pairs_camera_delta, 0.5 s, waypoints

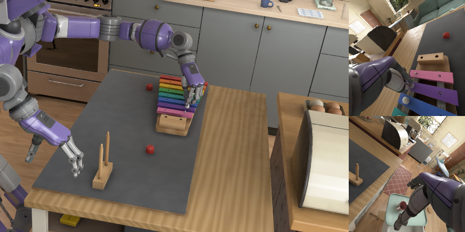R -280 109 1141, -12 87 48, 98 17 -7, 96, tips 15 -12 123, 21 106 124, 4 106 125, -13 107 122. L 52 -55 1812, -11 88 47, -56 -44 70, 0, tips 15 -41 125, 24 -52 126, 6 -51 125, -10 -40 66. Base. Camera 1767, 12 -87 -48

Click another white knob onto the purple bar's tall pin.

R: position x=+1 y=+0 z=+1 | L: position x=-4 y=+21 z=+13 rotation rx=+0.7 ry=+0.5 rz=+0.6 thumb thumb_x=+1 thumb_y=-11 thumb_z=-4 index index_x=-2 index_y=+4 index_z=-3 middle middle_x=+0 middle_y=+5 middle_z=-2 ring ring_x=+0 ring_y=-1 ring_z=-4 | base forward=+0 left=+0 turn_left=+0.0
